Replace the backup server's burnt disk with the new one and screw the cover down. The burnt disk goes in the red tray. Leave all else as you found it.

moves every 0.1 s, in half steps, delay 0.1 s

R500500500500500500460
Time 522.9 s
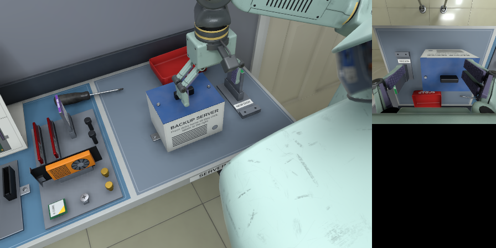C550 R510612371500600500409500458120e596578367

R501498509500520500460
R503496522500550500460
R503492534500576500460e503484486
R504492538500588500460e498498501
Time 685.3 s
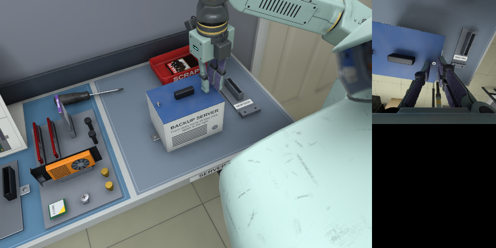C550 R511618384500600500567500575018e595589374

R501502504500420500500
hold
hold
hold
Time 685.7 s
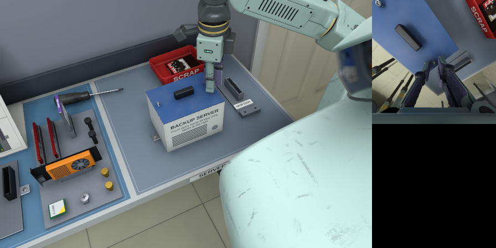C550 R511618384500600500526500597018e593594377

R500502500500520500491e511474483
R499502498500542500491
R498502497500568500483e515452468
R498500497500586500500e513448465
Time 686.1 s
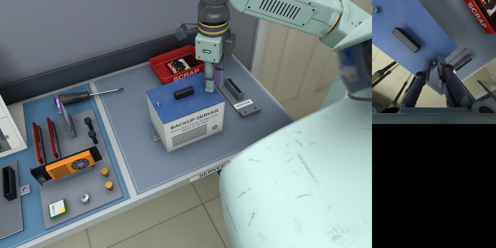C550 R511618384500600500550500586009e595588373

R495500496500604500500e510436457
R495500496500620500500
R493500497500628500500e499464477
R492500498500626500500e496492498
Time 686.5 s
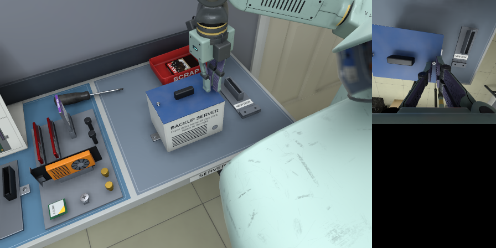C550 R510618383500600500594500535008e597577366

R493500500500628500500e494500506
R492500503500628500500e495498503
R492500503500628500500e495498503
R493500504500628500500e497508509
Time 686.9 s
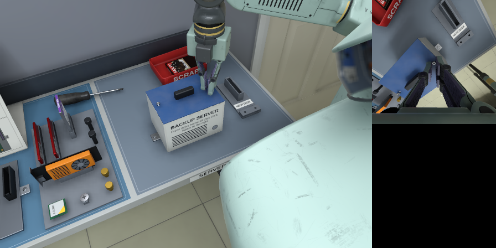C550 R509618384500600500579500439008e595577367

R496500505501626502500e497506507
R497500507501630502500e498504504
R497500507500630500500e499502503
R500500507500628500500e496504505
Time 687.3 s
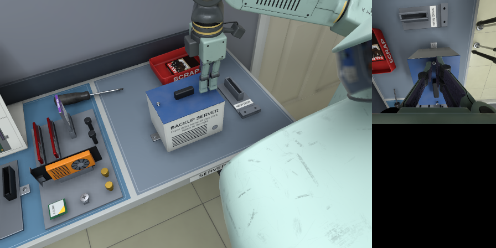C550 R508618385500600500513500401007e595578368

R502500506500628500500e501506504
R502502506500630500500e502498496
R503502505500628500500e503494493
R505502504500628500500e505502497
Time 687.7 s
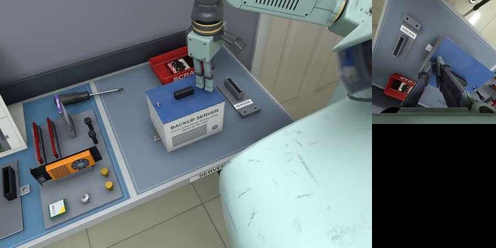C550 R509618386500600500423500436007e595577368

R507502503500628500500e505502497
R506502501500628500500e507500496
R507502500500628500500e506494491
R506502498500628500500e506496494
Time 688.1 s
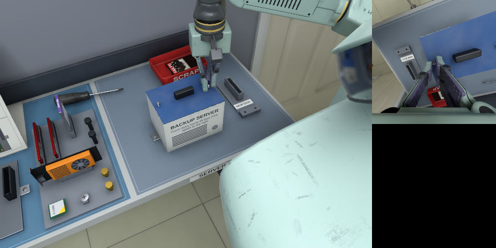C550 R510618386500600500400500510008e596577367

R505502497500628500500e505502497
R504502495500628500500e505486485
R504502495500626500500e504480481
R503502493500620500500e503484486
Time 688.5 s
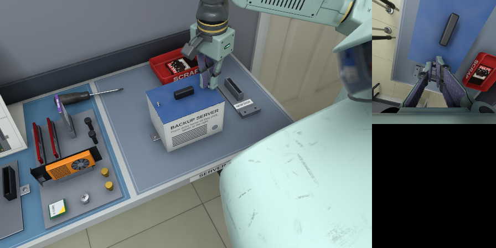C550 R511618386500600500445500584008e597575364

R501502497500578500500
R499502498500532500500
R500502500
hold
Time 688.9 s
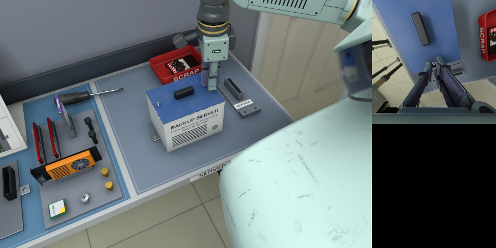C550 R511618385500600500489500599008e598574363

R500502500500496500510
R498500501500480500500
R499498503500460500500
R499500503500440500500
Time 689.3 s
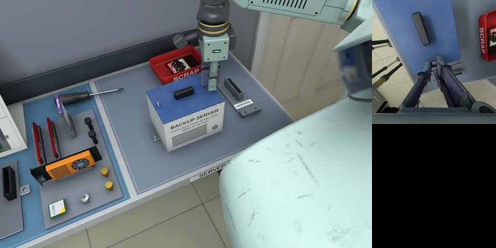C550 R511618385500600500481500598017e597576365

R499500503500424500500
R496500505499402498500
R494500506499384498500e483554543
R493500504500374500500e488530525
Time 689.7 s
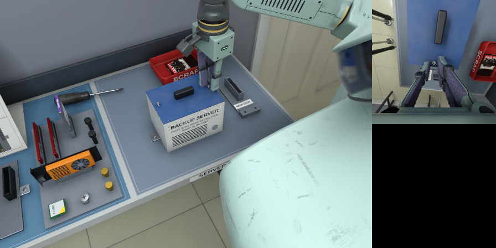C550 R511618386500600500422500562018e595586373

R494500502500374500500e494504506
R494500502500374500500e496490498
R493502500500374500500e496494501
R494500499500374500500e497494499
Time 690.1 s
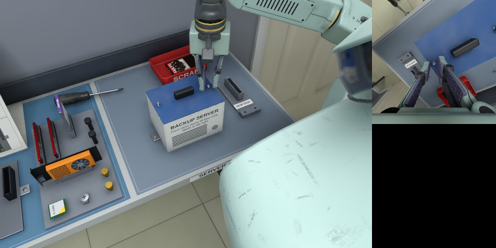C550 R509618386500600500402500479018e594586373

R495500496500370500500e496504505
R495500496500372500500e497500502
R494500494501372502500e499496498
R496500493501372502500e500498500
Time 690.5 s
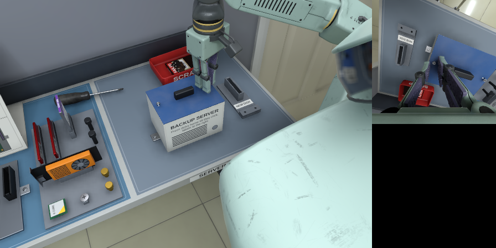C550 R508618386500600500457500410018e593586374

R500500493500374500500e500500500
R500502493500372500500e499504503
R503502493500372500500e502502499
R504502495500372500500e505500497
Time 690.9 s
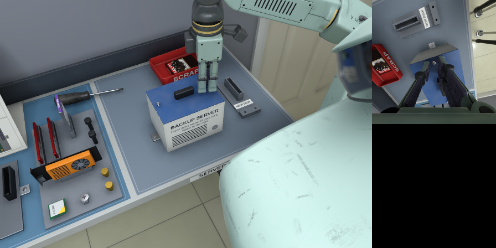C550 R508618384500600500533500405018e593586374

R504502495500380500500e502512503
R502502496500420500500
R501502497500468500500
hold
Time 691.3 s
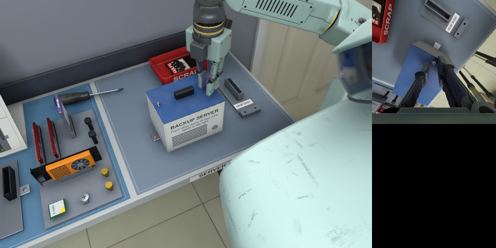C550 R509618383500600500585500448018e593589375

hold
R499502503500520500491
R499504503500540500491e506476484
R498504504500558500482
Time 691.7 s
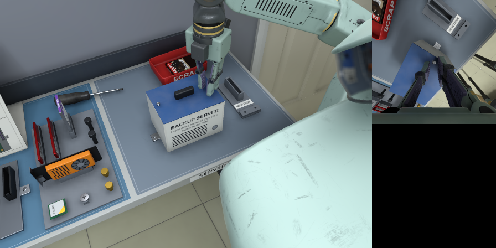C550 R509618384500600500578500438014e594587374

R497504502500568500500e507460474
R498502504500590500500
R497502507500612500500e505462475
R498502508500628500500e501484490
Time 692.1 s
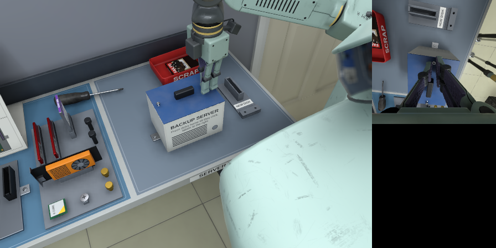C550 R508618384500600500528500404008e595578368

R500502507500628500500e499502503
R503502508500630500500e502498496
R503502508500630500500e504496495
R504502507500628500500e503502498
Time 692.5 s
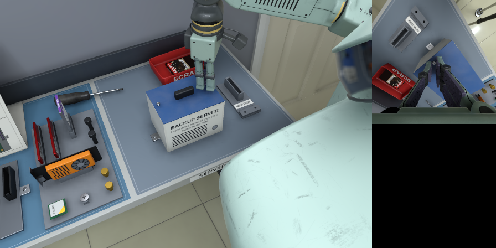C550 R509618386500600500443500418008e595578368

R506502506500630500500e504508502
R507502503500630500500e506504498
R507502503500626500500e506492491
R507502500500626500500e505492489
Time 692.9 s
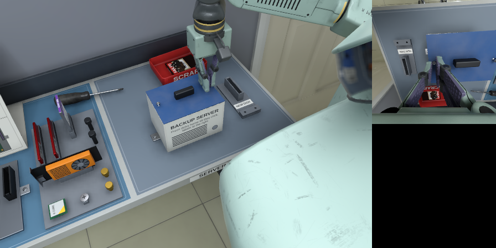C550 R510618386500600500401500484008e596578367

R506502498499628498500e504498495
R506502498499628498500e504498495
R505502497500630500500e506488487
R504504495500630500500e506486484
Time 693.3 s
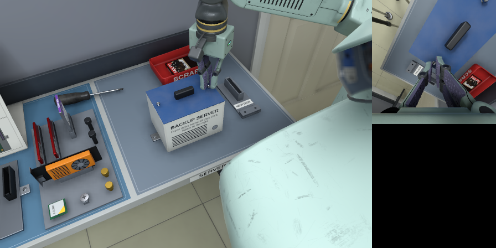C550 R511618386500600500426500567008e597576365

R503504493500620500500e504488488
R499504496500578500500
R499504498e500500500
hold
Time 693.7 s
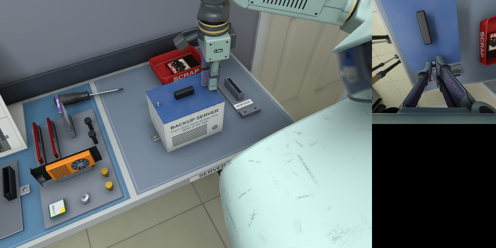C550 R512618385500600500485500599007e598574363

hold
R500500500
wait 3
R500500500500500500510
hold
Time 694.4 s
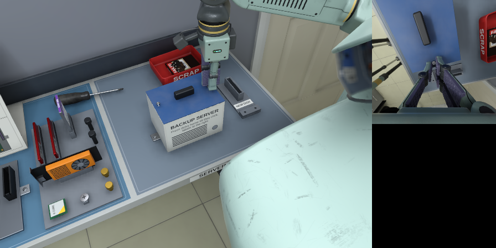C550 R512618385500600500485500599007e598575364

hold
hold
R500502500500496500500
R498492501500462500500
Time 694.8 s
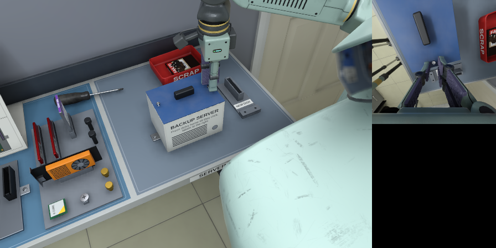C550 R512618385500600500484500599017e598575364

R498480504500418500500
R494470506500390500500
R491470504499382498500e473544546
R486476500499384498500e473514528
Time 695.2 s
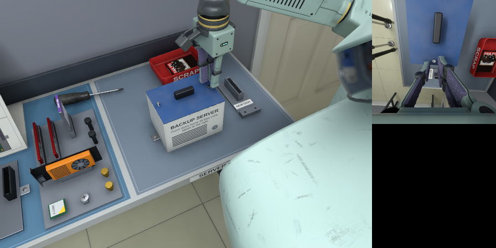C550 R511613386500600500426500567018e594584372

R482480498500384500500e481492510
R477482494500384500500e475494514
R473486491500382500500e472494516
R468494488500384500500e470498517
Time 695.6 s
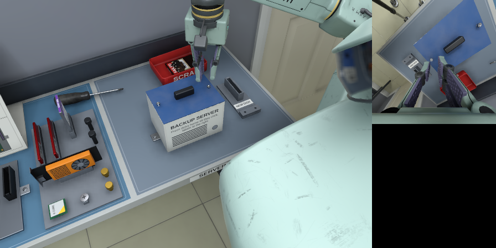C550 R506609385500600500400500491018e589583375

R466496484500384500500e469498518
R465498483500384500500e468498516
R464500481500380500500e465504520
R465500480501382502500e468500516
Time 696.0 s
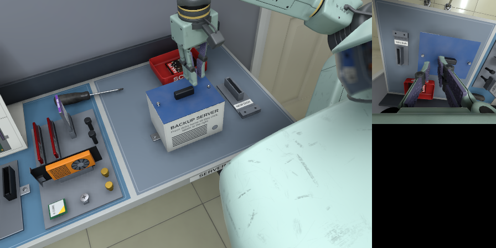C550 R500609382500600500431500428018e582583379

R464500478501382502500e466502518
R467500479500382500500e465500516
R469502478500382500500e468500514
R470500479500382500500e467504515
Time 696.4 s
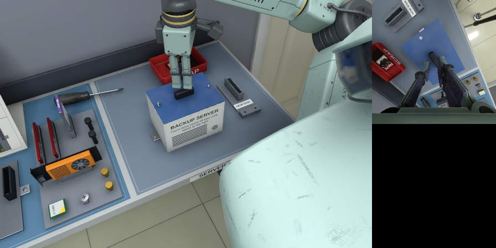C550 R492609377500600500518500402018e575583382

R472500480500386500500e469500511
R471500481500384500500e473494506
R474500482500382500500e471500510
R476500482500384500500e472502509
